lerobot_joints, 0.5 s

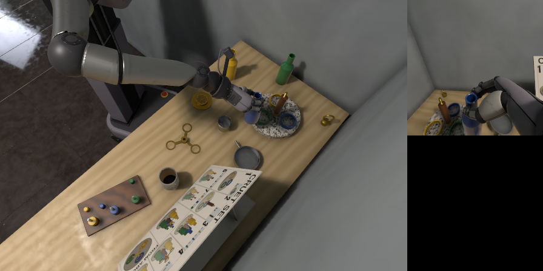R joints 114 61 47 99 31 23 -37, 630 -222 215, 49 61 -63, 78 -63 0, 17, tips 12 23 105, 19 52 105, 5 54 105, -8 36 47. Torso joints 831. Base. Camera 617 -675 873, -13 39 -91, 94 33 0
{"j1.pos": 113.6, "j2.pos": 60.9, "j3.pos": 47.0, "j4.pos": 99.1, "j5.pos": 30.8, "j6.pos": 23.3, "j7.pos": -36.9, "grip.pos": 21, "thumb_x.pos": 11.7, "thumb_y.pos": 23.4, "thumb_z.pos": 104.5, "index_x.pos": 19.3, "index_y.pos": 52.0, "index_z.pos": 104.8, "middle_x.pos": 5.0, "middle_y.pos": 54.4, "middle_z.pos": 105.2, "ring_x.pos": -8.5, "ring_y.pos": 36.5, "ring_z.pos": 46.8, "t1.pos": 831.1, "forward.pos": 0.0, "left.pos": 0.0, "turn_left.pos": 0.0}

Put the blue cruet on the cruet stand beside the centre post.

{"j1.pos": 116.7, "j2.pos": 39.1, "j3.pos": 31.0, "j4.pos": 72.3, "j5.pos": 55.4, "j6.pos": 4.2, "j7.pos": -42.3, "grip.pos": 3, "thumb_x.pos": 12.6, "thumb_y.pos": 38.2, "thumb_z.pos": 100.6, "index_x.pos": 18.6, "index_y.pos": 47.1, "index_z.pos": 103.3, "middle_x.pos": 4.9, "middle_y.pos": 46.7, "middle_z.pos": 102.5, "ring_x.pos": -8.4, "ring_y.pos": 36.0, "ring_z.pos": 47.2, "t1.pos": 831.1, "forward.pos": 0.1, "left.pos": 0.0, "turn_left.pos": 0.0}
